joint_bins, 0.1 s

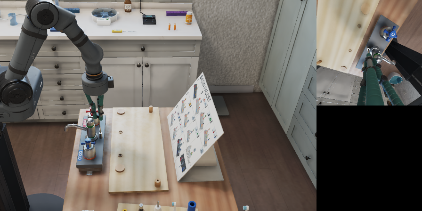R joints 60 -82 21 128 -7 34 34, 406 -21 175, 1 2 -100, -37 -93 -3, 14. Torso joints 870. Base. Camera 532 -1168 1093, 9 79 -60, 100 -8 4

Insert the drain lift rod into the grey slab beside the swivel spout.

128 128 128 128 128 128 128 48 128 128 128 128
